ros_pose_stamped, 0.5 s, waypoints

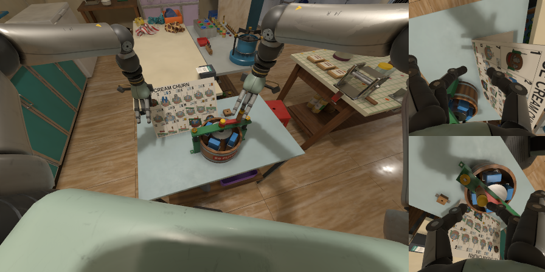R 614 -104 301, -8 11 -99, -93 34 12, 36, tips 0 -28 145, 23 98 133, 0 26 146, -23 102 129. L 586 361 243, -1 0 -100, 99 17 -1, 37, tips 0 28 145, 23 -102 129, 0 -26 146, -23 -102 129. Base. Camera 127 12 736, 55 8 -83, 14 -99 0
right_pose: {position: {x: 0.6139, y: -0.1045, z: 0.3010}, orientation: {x: 0.570, y: -0.819, z: -0.068, w: 0.003}}
right_gripper: {position: 0.0362}
right_thumb: {thumb_x: 0.0000, thumb_y: -0.0277, thumb_z: 0.1446}
right_index: {index_x: 0.0230, index_y: 0.0983, index_z: 0.1330}
right_middle: {middle_x: 0.0000, middle_y: 0.0262, middle_z: 0.1465}
right_ring: {ring_x: -0.0230, ring_y: 0.1023, ring_z: 0.1294}
left_pose: {position: {x: 0.5858, y: 0.3612, z: 0.2433}, orientation: {x: -0.644, y: -0.765, z: 0.005, w: 0.005}}
left_gripper: {position: 0.0367}
left_thumb: {thumb_x: 0.0000, thumb_y: 0.0280, thumb_z: 0.1450}
left_index: {index_x: 0.0230, index_y: -0.1023, index_z: 0.1291}
left_middle: {middle_x: 0.0000, middle_y: -0.0264, middle_z: 0.1464}
left_ring: {ring_x: -0.0230, ring_y: -0.1025, ring_z: 0.1294}
base: {forward: 0.0000, left: 0.0000, turn_left: 0.000}

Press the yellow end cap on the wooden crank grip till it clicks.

right_pose: {position: {x: 0.6265, y: -0.1087, z: 0.2946}, orientation: {x: 0.570, y: -0.819, z: -0.064, w: 0.005}}
right_gripper: {position: 0.0369}
right_thumb: {thumb_x: 0.0000, thumb_y: -0.0283, thumb_z: 0.1445}
right_index: {index_x: 0.0230, index_y: 0.1016, index_z: 0.1300}
right_middle: {middle_x: 0.0000, middle_y: 0.0265, middle_z: 0.1464}
right_ring: {ring_x: -0.0230, ring_y: 0.1030, ring_z: 0.1289}
left_pose: {position: {x: 0.5860, y: 0.3611, z: 0.2431}, orientation: {x: -0.644, y: -0.765, z: 0.005, w: 0.005}}
left_gripper: {position: 0.0368}
left_thumb: {thumb_x: 0.0000, thumb_y: 0.0281, thumb_z: 0.1450}
left_index: {index_x: 0.0230, index_y: -0.1019, index_z: 0.1296}
left_middle: {middle_x: 0.0000, middle_y: -0.0268, middle_z: 0.1468}
left_ring: {ring_x: -0.0230, ring_y: -0.1018, ring_z: 0.1292}
base: {forward: 0.0002, left: -0.0003, turn_left: 0.000}
